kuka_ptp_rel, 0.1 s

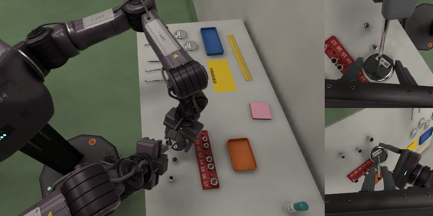R joints 90 3 -70 70 -72 8 136, 520 194 1049, 1 65 -76, -38 71 60, 16. L joints 110 55 -107 90 -81 23 -144, 520 275 957, 0 -25 -97, -100 0 0, 69. Torso joints 674. Camera 632 39 1623, -30 41 -86, 82 58 -1

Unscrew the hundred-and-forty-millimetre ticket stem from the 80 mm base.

R: PTP_REL {A1 0.08, A2 -0.13, A3 -0.03, A4 -0.38, A5 -0.10, A6 0.14, A7 -0.01}
R: GRIP(0.0)
L: GRIP(59.4)
